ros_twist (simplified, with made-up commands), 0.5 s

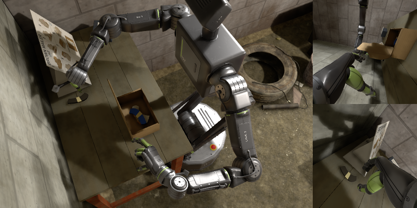R 599 -210 948, 0 -1 -100, 18 -98 1, 50, tips 15 15 125, 24 80 126, 6 79 126, -10 40 66, -22 39 59. L 468 254 990, 62 -55 -56, 27 82 -50, 96, tips 15 12 123, 24 -106 124, 6 -106 125, -10 -40 67, -22 -39 60. Base. Camera 512 595 1995, -19 -45 -87, -91 42 -2

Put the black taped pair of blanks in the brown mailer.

right_twist: {linear: {x: 0.017, y: -0.003, z: -0.041}, angular: {x: 0.01, y: 0.00, z: -0.05}}
right_gripper: {position: 0.050}
right_thumb: {thumb_x: 0.000, thumb_y: 0.000, thumb_z: 0.000}
right_index: {index_x: 0.000, index_y: 0.000, index_z: 0.000}
right_middle: {middle_x: 0.000, middle_y: 0.000, middle_z: 0.000}
right_ring: {ring_x: 0.000, ring_y: 0.000, ring_z: 0.000}
right_little: {little_x: 0.000, little_y: 0.000, little_z: 0.000}
left_twist: {linear: {x: 0.000, y: 0.000, z: 0.000}, angular: {x: 0.00, y: 0.00, z: 0.00}}
left_gripper: {position: 0.096}
left_thumb: {thumb_x: 0.000, thumb_y: 0.000, thumb_z: 0.000}
left_index: {index_x: 0.000, index_y: 0.000, index_z: 0.000}
left_middle: {middle_x: 0.000, middle_y: 0.000, middle_z: 0.000}
left_ring: {ring_x: 0.000, ring_y: 0.000, ring_z: 0.000}
left_little: {little_x: 0.000, little_y: 0.000, little_z: 0.000}
cmd_vel: {linear: {x: 0.000, y: 0.000}, angular: {z: 0.000}}
